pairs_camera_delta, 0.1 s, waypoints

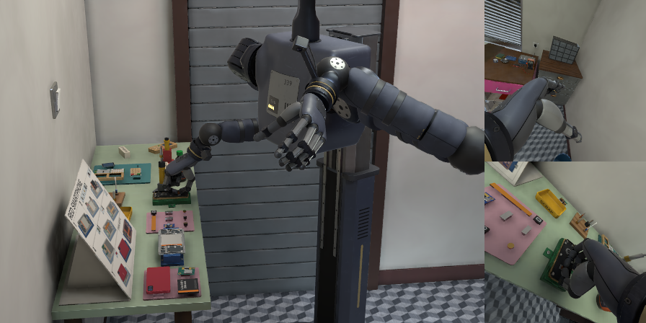R -203 103 2147, -2 91 41, -99 3 -11, 0, tips 17 36 106, 19 54 108, 6 44 69, -9 41 62, -21 40 56. L 51 -29 1236, -78 62 -6, -32 -31 90, 96, tips 15 12 123, 21 -106 124, 4 -106 125, -13 -107 122, -28 -104 102. Base. Camera 872, 0 -94 -35

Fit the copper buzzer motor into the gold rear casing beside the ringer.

R: position x=+0 y=+0 z=+0 thumb thumb_x=+0 thumb_y=-3 thumb_z=+0 index index_x=+0 index_y=+2 index_z=+0 middle middle_x=+0 middle_y=+0 middle_z=+0 ring ring_x=+0 ring_y=+0 ring_z=+0 little little_x=+1 little_y=+0 little_z=+0 | L: position x=-1 y=+0 z=+0 | base forward=+1 left=+0 turn_left=+0.1
